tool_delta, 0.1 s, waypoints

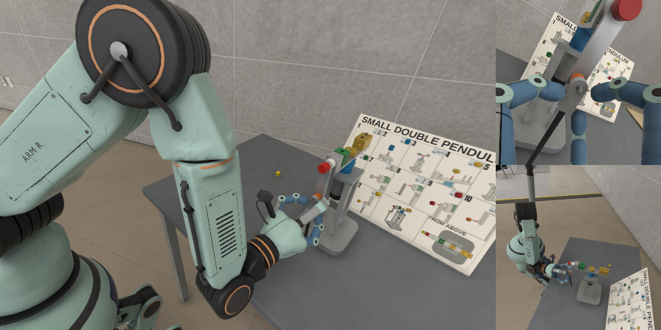R 164 347 368, 75 -11 65, 66 0 -75, 31, tips 0 -24 132, 19 12 132, -20 12 133. Base. Camera 529, 2 56 83, 100 -4 0

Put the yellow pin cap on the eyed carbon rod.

R501501486500499499501t500500500i500500500m500500500 B500500500
